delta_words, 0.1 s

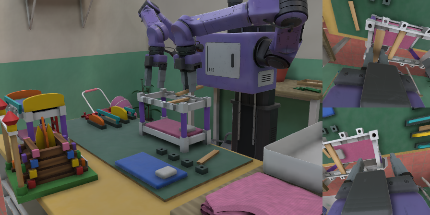R -37 221 1277, -11 99 -10, -62 1 78, 78. L 96 209 1097, 8 100 5, -63 1 77, 20. Base. Camera 440, -1 25 97, 100 3 0

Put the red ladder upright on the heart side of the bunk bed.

R left 52 down 13 away 58 tipnear 2 cw 1 tipleft 4 L left 7 down 23 away 13 tipaway 1 cw 1 close 20 B500500500
